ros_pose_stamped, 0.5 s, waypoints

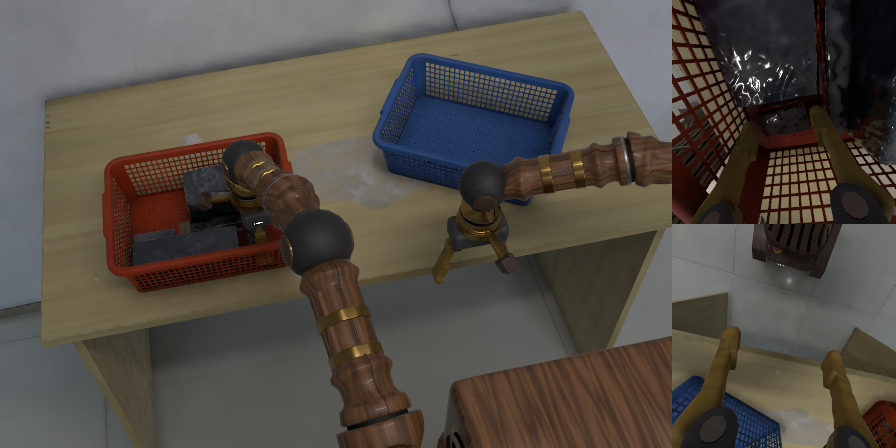R 429 16 86, 0 0 -100, 0 100 0, 100. L 605 352 30, -1 0 -100, 100 7 -1, 63. Camera -302 338 1239, 60 -8 -80, -19 -98 -4
right_pose: {position: {x: 0.4292, y: 0.0165, z: 0.0859}, orientation: {x: 0.000, y: -1.000, z: 0.000, w: 0.001}}
right_gripper: {position: 0.1000}
left_pose: {position: {x: 0.6049, y: 0.3519, z: 0.0305}, orientation: {x: -0.683, y: -0.731, z: 0.003, w: 0.004}}
left_gripper: {position: 0.0630}

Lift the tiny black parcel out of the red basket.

right_pose: {position: {x: 0.4292, y: 0.0165, z: 0.0858}, orientation: {x: 0.000, y: -1.000, z: 0.000, w: 0.001}}
left_pose: {position: {x: 0.6053, y: 0.3490, z: 0.0254}, orientation: {x: -0.680, y: -0.733, z: 0.000, w: 0.004}}
